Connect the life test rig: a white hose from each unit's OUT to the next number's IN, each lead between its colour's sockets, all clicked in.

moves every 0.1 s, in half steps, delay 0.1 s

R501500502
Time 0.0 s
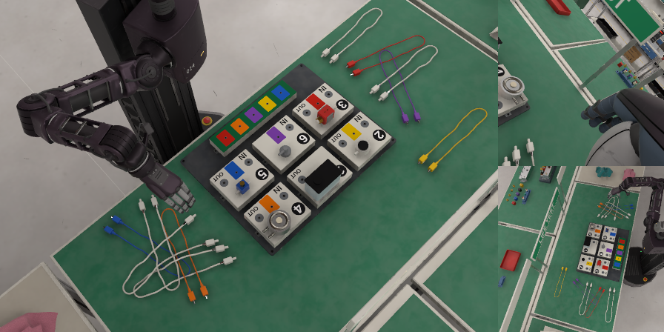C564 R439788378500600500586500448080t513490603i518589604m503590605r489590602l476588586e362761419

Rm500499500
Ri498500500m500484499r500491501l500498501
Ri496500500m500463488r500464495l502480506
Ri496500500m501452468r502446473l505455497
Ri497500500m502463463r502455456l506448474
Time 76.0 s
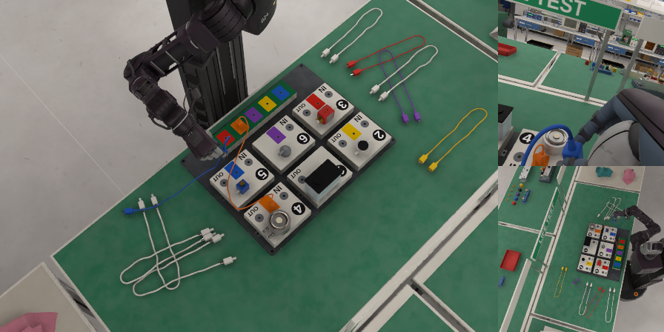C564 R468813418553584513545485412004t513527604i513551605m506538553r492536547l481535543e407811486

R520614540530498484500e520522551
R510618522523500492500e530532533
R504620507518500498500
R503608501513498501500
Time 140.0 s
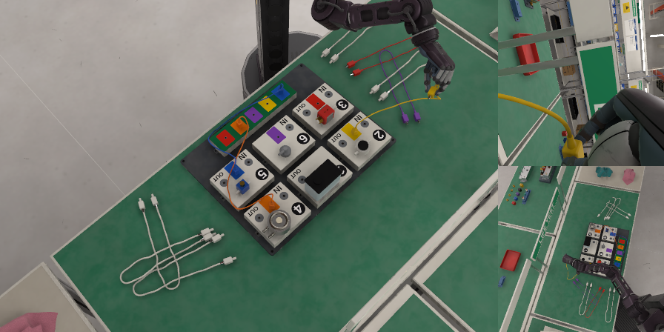C564 R592779443478577440577477441004t513528604i513552605m505538552r491536547l482535543e538783517

B511561448
B510559450
B508552456
B507543463
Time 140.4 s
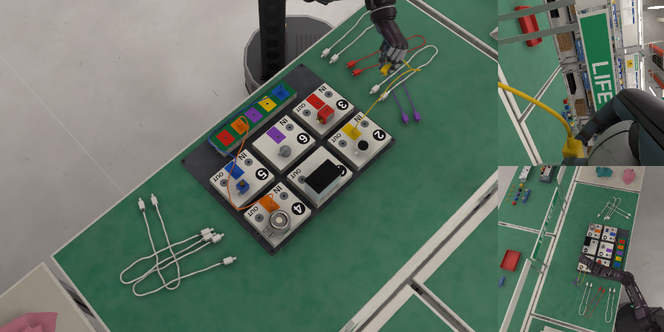C564 R567779461469577444568477430004t513528604i513552605m505538552r491536547l482535543e524783542

B505532473
B503520483
hold
hold
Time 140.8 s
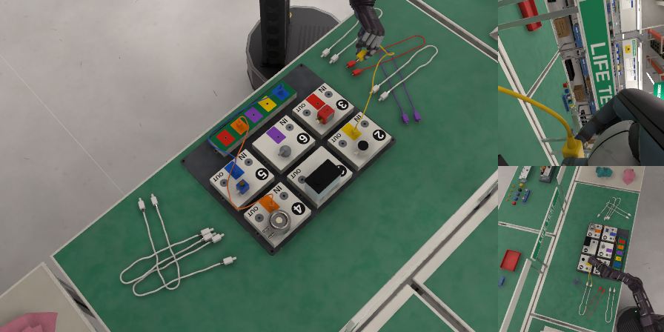C564 R558779469466577446564477427004t513528604i513552605m505538552r491536547l482535543e520783552

hold
hold
hold
hold
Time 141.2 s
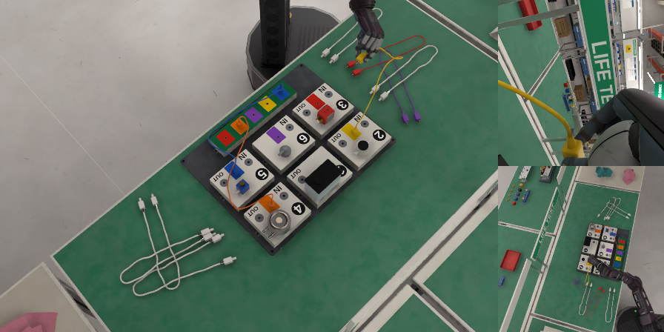C564 R559779467466577446564477427004t513528604i513552605m505538552r491536547l482535543e520783552

hold
hold
hold
hold
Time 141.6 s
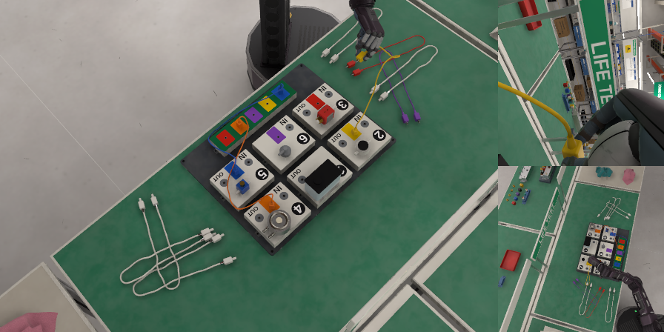C564 R558779468466577446564477427004t513528604i513552605m505538552r491536547l482535543e520783552

hold
hold
R501532502
R498568501499502498500
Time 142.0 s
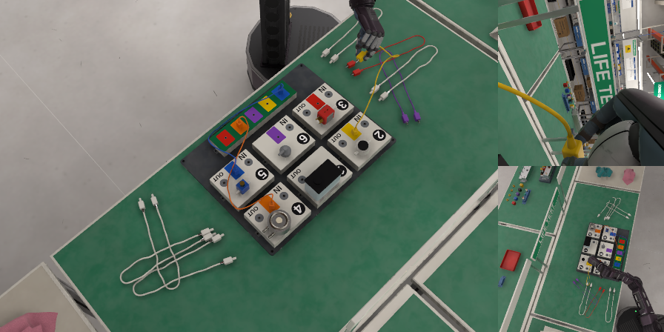C564 R559782468466577446564477427004t513528604i513552605m505538552r491536547l482535543e519784552

R482592498498506489500
R465600495497512478500
R446596491495520467500e477562537
R433582490495526460500
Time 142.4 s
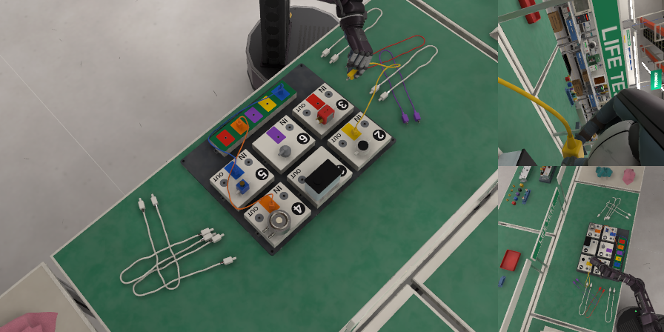C564 R552802466473580447553467422004t513528604i513552605m505538552r491536547l482535543e514796559

R427554491495528457500
R425526493494528458500
R425512495494530458500
R422512499496530459500
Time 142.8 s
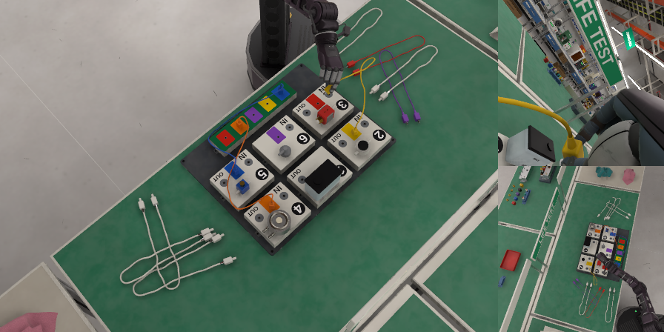C564 R536810464488585449522452415004t513528604i513552605m505538552r491536547l482535543e513806566

R425516503496530459500
R427520506496530459500
R429522509498530461500
R429526512498532461500
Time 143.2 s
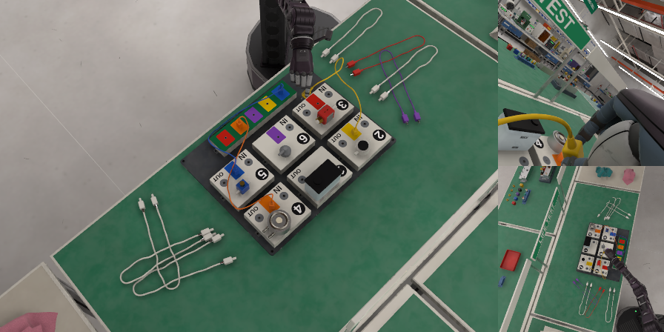C564 R520815464504586449487450415004t513528604i513552605m505538552r491536547l482535543e514812570

R434530516498532461500
R439536520500532461500
R442540525500532461500
R447542529500532461500e513524515
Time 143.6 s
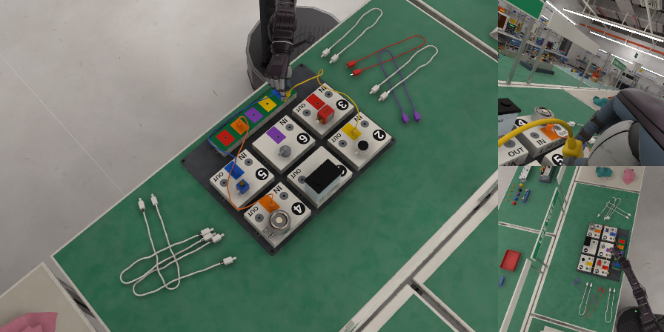C564 R508821467515583447458457420004t513528604i513552605m505538552r491536547l482535543e516816572

R453546534503534462500e517524518
R461548538503534462500
R469550543504532463500
R476554547505532465500
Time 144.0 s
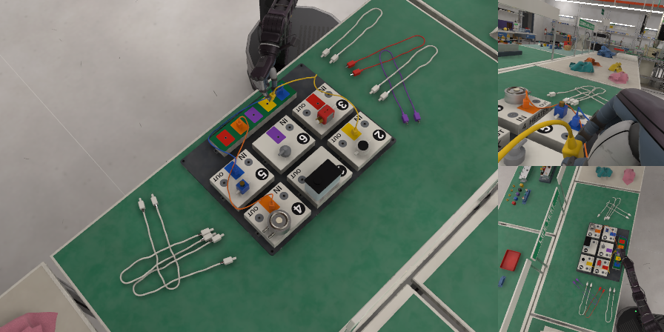C564 R497833475527578443427478435004t513528604i513552605m505538552r491536547l482535543e522823578

R485558553507534464500
R494560552506532467500
R500564539506522477500
R503560522504512488500
